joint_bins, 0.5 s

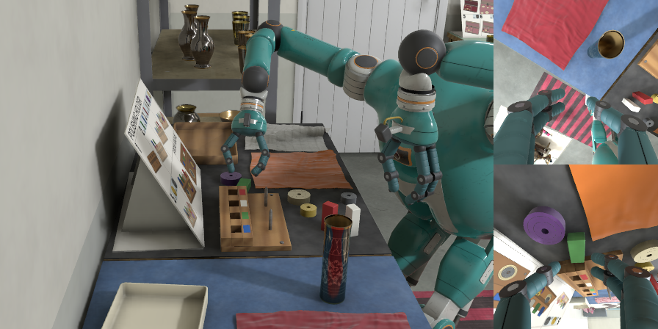R joints 107 102 -79 130 91 -46 -79, 488 -231 57, 38 37 -85, -71 71 -1, 45, tips 0 -31 146, 12 31 147, -12 30 147. L joints 152 84 -103 90 -64 99 -55, 517 320 225, 0 0 -100, 0 -100 0, 31, tips 0 25 145, 12 -24 147, -12 -24 147. Torso joints 344. Base. Camera 1267 964 661, -51 -77 -38, -84 55 1

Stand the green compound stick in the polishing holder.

114 117 122 127 104 141 140 76 128 131 127 128 125 127 128 125 127 128 128 128 128 128 128 128 64 128 128 128 128 128 128 128 128 128 128 128 128 128
